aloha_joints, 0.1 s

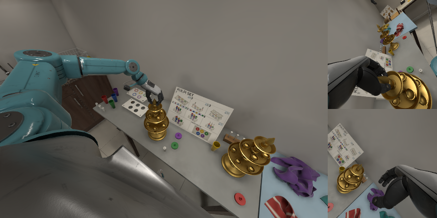R joints 44 77 -23 123 76 -80 28, 410 -346 492, 0 0 -100, 98 20 0, 42, tips 15 18 124, 24 75 125, 7 75 125. L joints 92 75 -108 97 118 -47 -55, 423 351 335, 0 1 -100, -48 88 1, 19, tips 16 -30 125, 24 -63 125, 6 -64 125. Torso joints 539. Base. Head 35 47. Camera 81 46 775, 55 39 -74, 58 -82 0
[1.608, 1.307, -1.891, 1.698, 2.067, -0.823, -0.952, 0.20, 0.016, -0.030, 0.125, 0.024, -0.063, 0.125, 0.006, -0.064, 0.125, 0.765, 1.337, -0.403, 2.155, 1.318, -1.392, 0.486, 0.44, 0.015, 0.018, 0.124, 0.024, 0.075, 0.125, 0.007, 0.075, 0.125, 0.539, 0.000, 0.000, 0.000, 0.613, 0.829]

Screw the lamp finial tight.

[1.535, 1.163, -1.800, 1.462, 2.251, -1.150, -1.483, 0.05, 0.016, -0.046, 0.120, 0.023, -0.055, 0.123, 0.006, -0.055, 0.122, 0.764, 1.339, -0.403, 2.155, 1.319, -1.390, 0.485, 0.44, 0.015, 0.018, 0.124, 0.024, 0.076, 0.125, 0.007, 0.075, 0.125, 0.539, 0.000, 0.000, 0.000, 0.611, 0.829]
